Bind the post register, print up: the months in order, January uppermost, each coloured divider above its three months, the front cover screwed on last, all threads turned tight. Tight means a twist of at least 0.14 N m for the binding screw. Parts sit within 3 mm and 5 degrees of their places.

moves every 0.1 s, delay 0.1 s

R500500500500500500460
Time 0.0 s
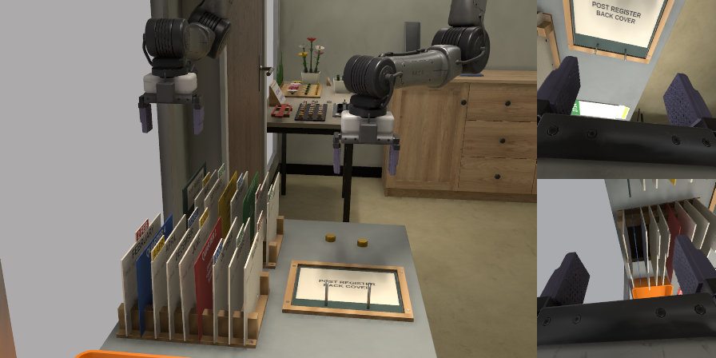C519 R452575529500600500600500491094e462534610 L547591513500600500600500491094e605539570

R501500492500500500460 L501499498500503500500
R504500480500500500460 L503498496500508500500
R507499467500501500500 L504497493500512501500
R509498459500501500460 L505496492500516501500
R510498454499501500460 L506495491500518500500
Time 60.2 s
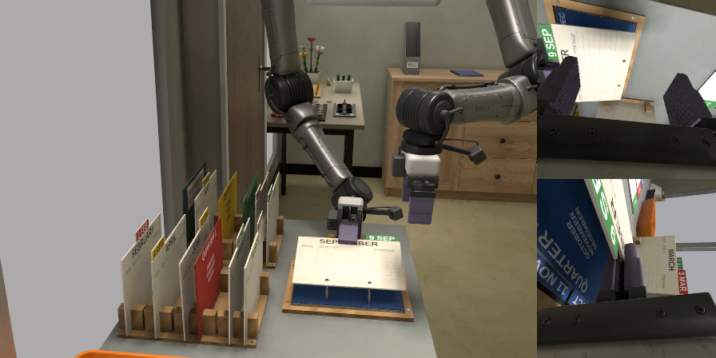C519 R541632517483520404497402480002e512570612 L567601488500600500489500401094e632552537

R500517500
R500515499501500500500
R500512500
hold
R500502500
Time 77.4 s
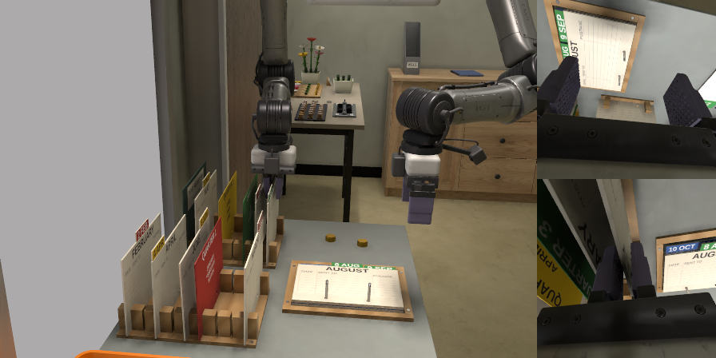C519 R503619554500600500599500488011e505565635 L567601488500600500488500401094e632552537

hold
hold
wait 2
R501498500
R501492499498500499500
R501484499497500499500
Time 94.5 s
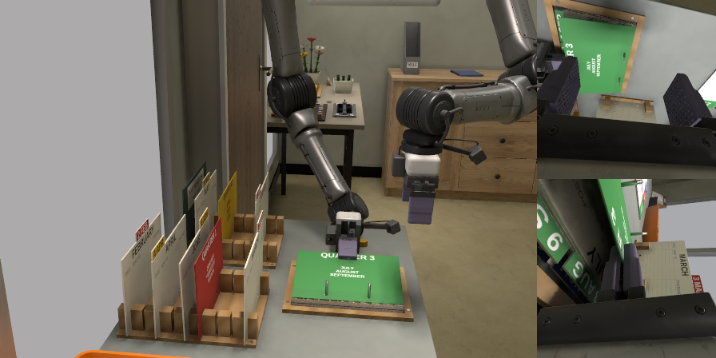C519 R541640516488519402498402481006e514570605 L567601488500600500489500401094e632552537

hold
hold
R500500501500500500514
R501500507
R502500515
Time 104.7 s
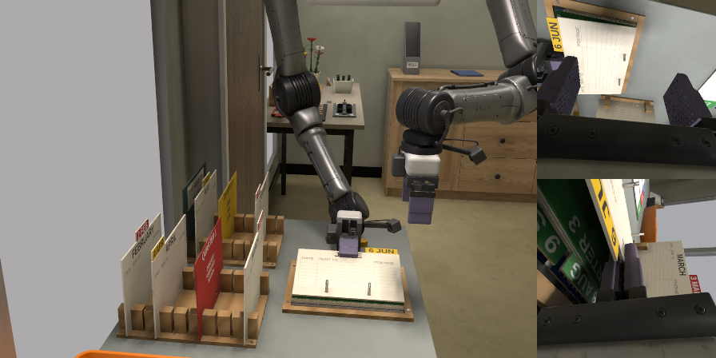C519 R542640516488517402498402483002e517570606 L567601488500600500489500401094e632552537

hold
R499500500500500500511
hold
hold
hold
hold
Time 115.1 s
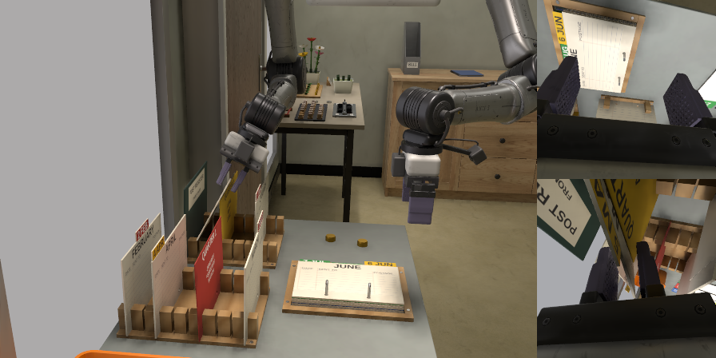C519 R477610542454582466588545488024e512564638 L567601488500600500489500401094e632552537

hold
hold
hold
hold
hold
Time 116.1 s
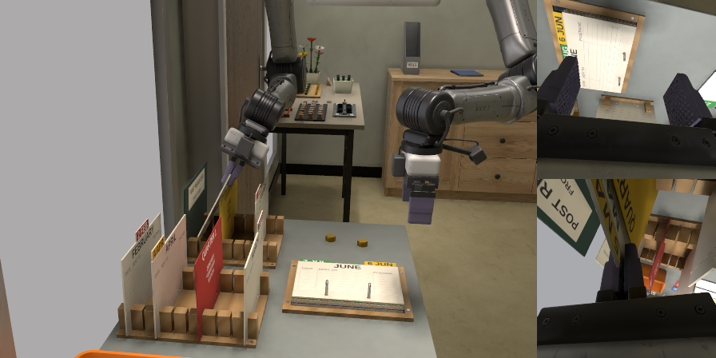C519 R477607542455583466589543488002e512564638 L567601488500600500489500401094e632552537

R497465499499500490500
R491462498494499489500
R487461496489498489500
R485461489486497490500
R483462479484496491500
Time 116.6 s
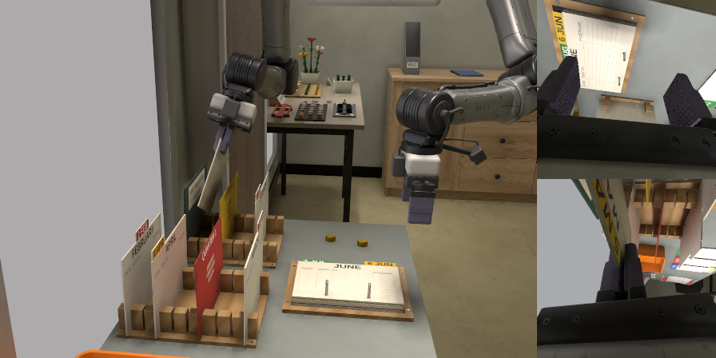C519 R473587541472585456596524486002e506564639 L567601488500600500488500401094e632552537

R485463470483495492500
R488464466483494492500
R494465465485493491500
R500466467487493489500
R509470472490494486500
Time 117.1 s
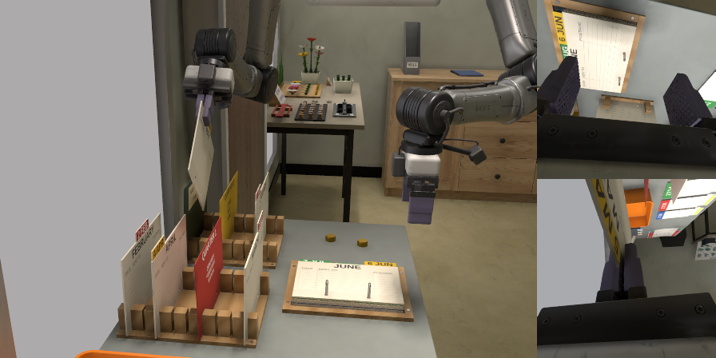C519 R467567524492572431600504493002e491566630 L566601488500600500489500401094e632552537

R518477479492495484500
R524486486495496485500
R528494491496497487500
R529500496496499488500
R529503499494500489500e530501508
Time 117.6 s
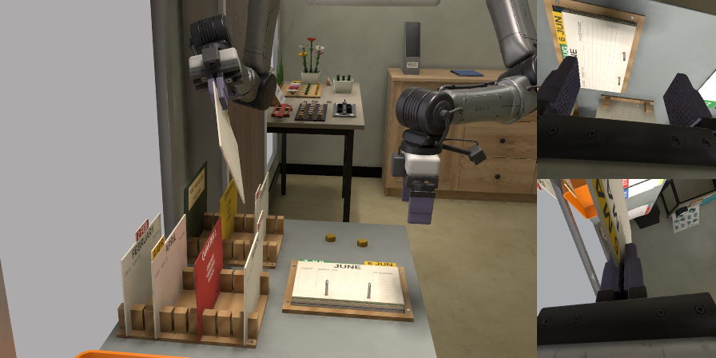C519 R479559515515562423597477501002e490569620 L566601488500600500488500401094e632552537

R526507499490502491500e536498515
R521511497487505493500e538495521
R518515496485506494500e536492522
R515517496484507493500
R513520496484508492500
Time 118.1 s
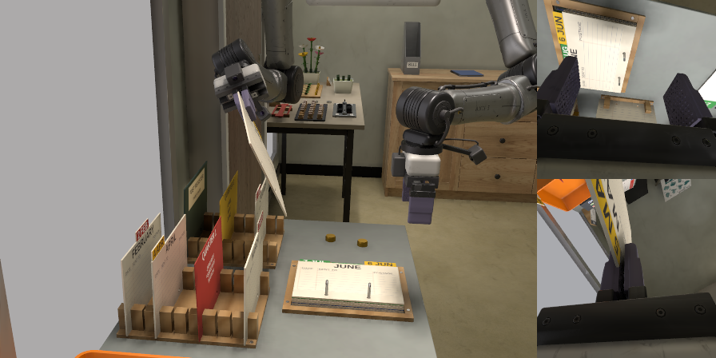C519 R491564513518540410593463501002e508567628 L567601488500600500489500401094e632552537

R513522497486509490500
R513524497488510488500
R513527498491511487500
R514529498494511487500
R516530499496511486500
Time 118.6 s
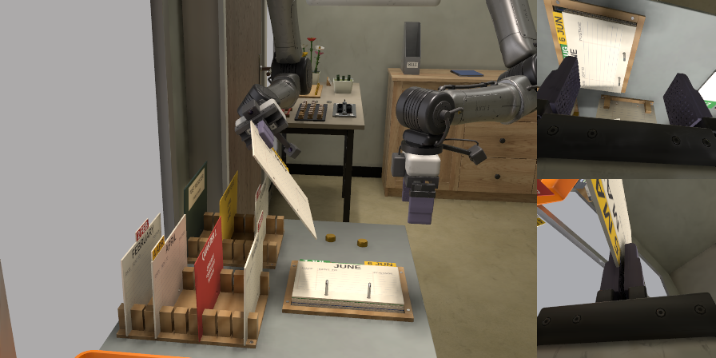C519 R498578512505516401582444495002e515564636 L567601488500600500489500401094e632552537

R517532499498511485500
R517533499500511484500
R518534500501510483500
R519535501501508483500
R519535502500507482500
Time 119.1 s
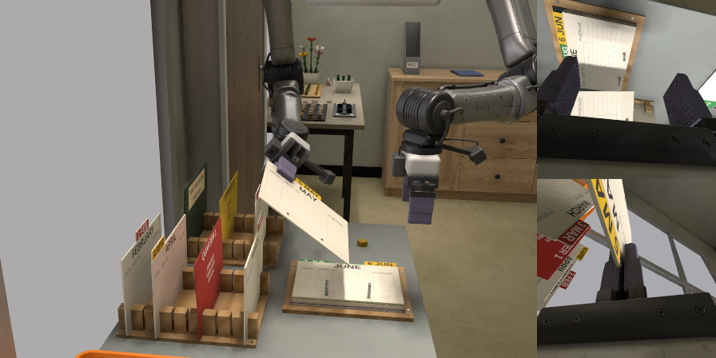C519 R508596511490516402560422481002e510565635 L567601488500600500489500401094e632552537

R519534503500507482500
R519534504499506482500
R519534505498504482500
R516533506497503482500
R515532507497503482500
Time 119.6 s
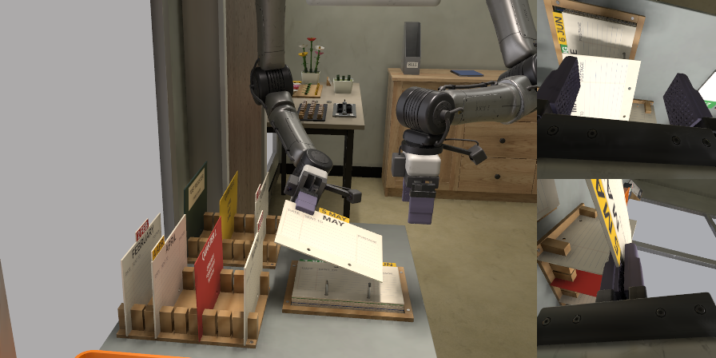C519 R518615514485518403528406478002e501568627 L567601488500600500489500401094e632552537

R515529507497502483500
R513527507497501485500
R510523506498500488500
R508518505499499491500
R505510503499499494500
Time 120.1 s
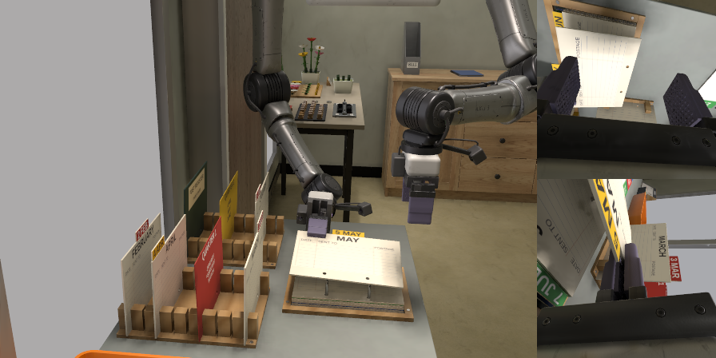C519 R525629517487517402501401483002e498570618 L566601488500600500489500401094e632552537

R501503501500500498500
hold
hold
R500499503499497499500
R499499505499494499500
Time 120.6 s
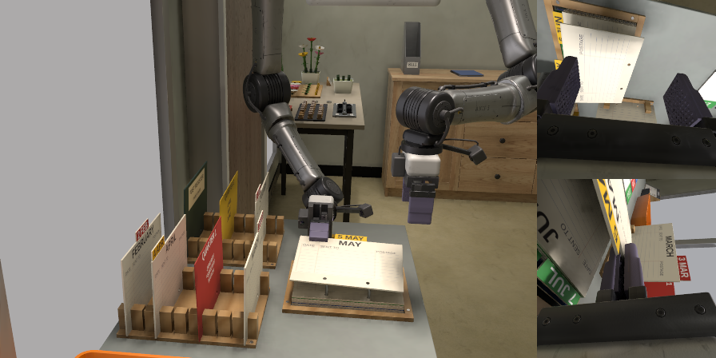C519 R526631518488517402498401483002e498570616 L567601488500600500488500401094e632552537

R498499505
hold
hold
hold
R499504499
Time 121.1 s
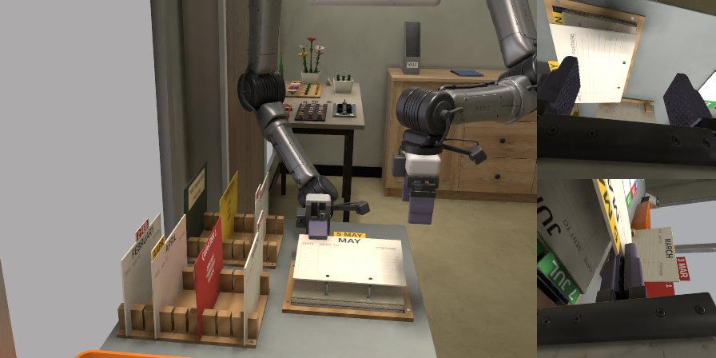C519 R526631520493517402498401483002e495570617 L567601488500600500489500401094e632552537

R499508500
R500512500
R500515500
R500514499
R500512500
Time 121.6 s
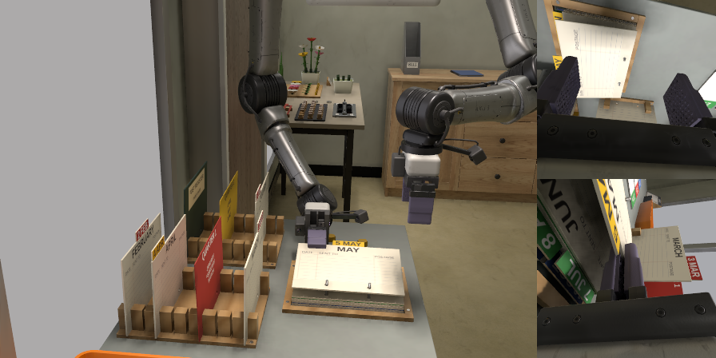C519 R525636520493516402498401484002e496571613 L567601488500600500489500401094e632552537

R500507500
R500503500
hold
hold
R500499500500500500511
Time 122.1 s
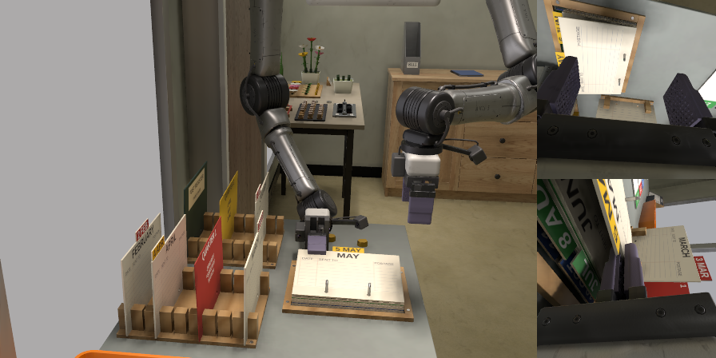C519 R526639520493517402498401483002e497571610 L567601488500600500489500401094e632552537

hold
hold
hold
hold
hold
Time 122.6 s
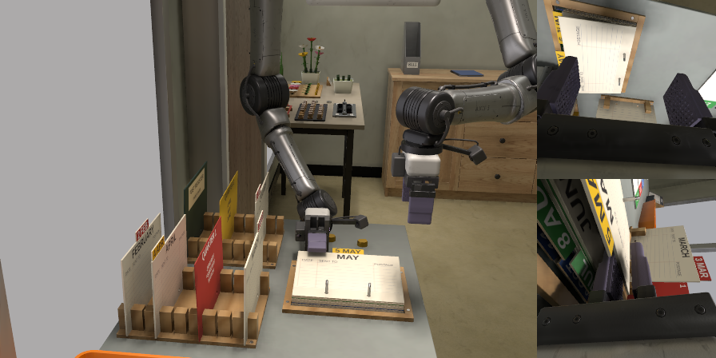C519 R526639520493517402498401483013e497571610 L567601488500600500489500401094e632552537

R500500501500500500512
R501500510
R503500521
R504500534
R505498540501499500500
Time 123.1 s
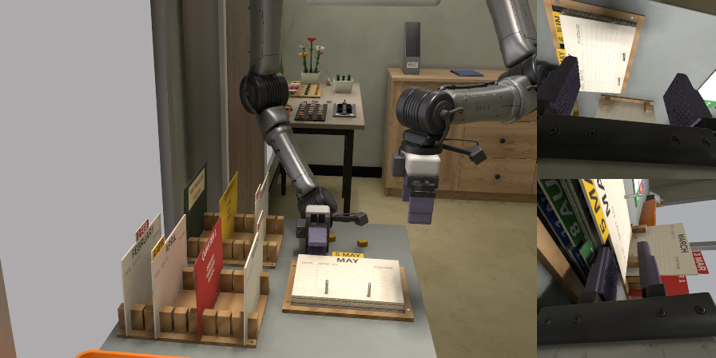C519 R526639526493517402498401483025e496571613 L567601488500600500488500401094e632552537

R507498533503496502500e490495525
R509497520505492505488
R509496505506489508500
R509496496507487510500
R508495488508487511500
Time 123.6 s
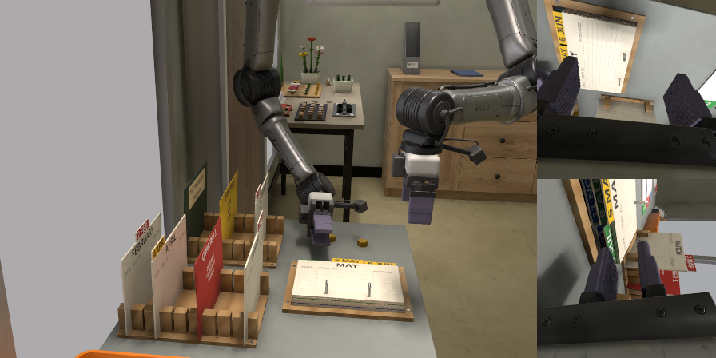C519 R531637537504525403510404476023e492568625 L567601488500600500489500401094e632552537

R506493482508487511500
R505490477507486511500
R503489473505486512500
R501487471503486512500
R498485469502486513500
